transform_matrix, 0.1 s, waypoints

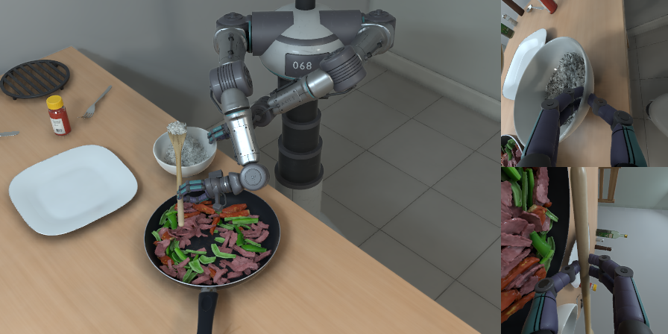R 437 -298 102, 6 -96 -27, 17 -26 95, 4, tips 0 -8 96, 8 7 95, -8 7 95. L 189 -243 67, -16 -77 -62, -56 59 -58, 0, tips 0 7 96, 8 -5 97, -8 -4 97. Camera 1419 -121 1053, -75 -2 -66, 0 100 -2
right matrix: 0.983 0.171 0.063 0.437 0.106 -0.257 -0.961 -0.298 -0.148 0.951 -0.271 0.102; gripper: 0.004; thumb: 0.000 -0.008 0.096; index: 0.008 0.007 0.095; middle: -0.008 0.007 0.095
left matrix: -0.812 -0.561 -0.163 0.189 -0.251 0.587 -0.769 -0.243 0.528 -0.584 -0.617 0.067; gripper: 0.000; thumb: 0.000 0.007 0.096; index: 0.008 -0.005 0.097; middle: -0.008 -0.004 0.097

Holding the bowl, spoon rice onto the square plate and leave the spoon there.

right matrix: 0.968 0.205 0.143 0.457 0.198 -0.280 -0.939 -0.328 -0.153 0.938 -0.311 0.102; gripper: 0.000; thumb: 0.000 0.021 0.073; index: 0.008 -0.017 0.080; middle: -0.008 -0.016 0.080
left matrix: -0.807 -0.569 -0.157 0.190 -0.254 0.575 -0.777 -0.243 0.533 -0.587 -0.609 0.068; thumb: 0.000 -0.004 0.089; index: 0.008 0.005 0.093; middle: -0.008 0.006 0.092
